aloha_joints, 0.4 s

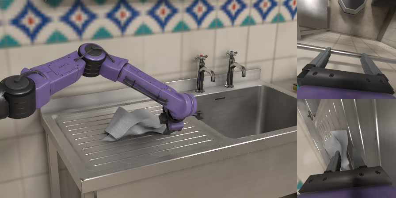R joints 112 56 -79 81 -108 116 -79, 173 -771 61, 73 -10 -67, -67 10 -74, 38. L joints 137 -7 42 56 10 -105 71, 552 -6 283, 0 0 -100, 0 100 0, 94. Torso joints 771. Camera -1068 -110 683, 85 -40 -34, -43 -90 0
[2.390, -0.121, 0.727, 0.972, 0.175, -1.825, 1.235, 1.00, 1.947, 0.971, -1.386, 1.413, -1.893, 2.022, -1.384, 0.40, 0.771]

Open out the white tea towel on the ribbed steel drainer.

[2.390, -0.121, 0.727, 0.972, 0.175, -1.825, 1.235, 1.00, 1.957, 1.025, -1.310, 1.386, -1.850, 1.992, -1.416, 0.40, 0.771]
